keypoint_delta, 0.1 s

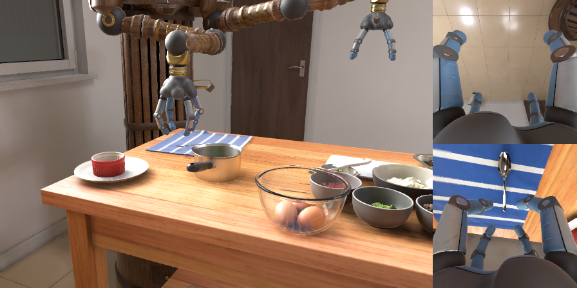R -125 294 1217, 0 100 -1, -83 -1 -55, 76, tips 0 -48 179, 48 0 179, 0 48 179, -48 0 179. L 686 62 1642, 0 100 0, -93 0 -37, 195, tips 0 110 179, 110 0 179, 0 -110 179, -110 0 179. Camera 365, 0 28 96, 100 -1 0

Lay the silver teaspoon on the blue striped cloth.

R500448499504499503496499499t500498500i502500500m500502500r499500500 L500500500m500500500
